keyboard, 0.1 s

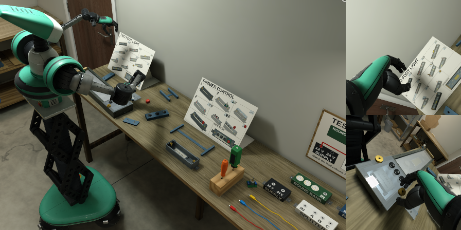R -290 1284 1791, 0 100 0, -90 0 44, 36, tips 15 22 124, 23 72 126, 6 72 125, -10 41 66, -22 39 60. L -406 983 2158, 25 94 25, -88 32 -34, 40, tips 15 -19 124, 23 -74 125, 6 -74 126, -10 -40 66, -22 -39 60. Base. Camera 2232, 1 62 78, 100 -2 0

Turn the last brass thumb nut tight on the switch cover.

R> f1 x9 thumb 0 2 0 index 0 -2 0 middle 0 -2 0 L> x1
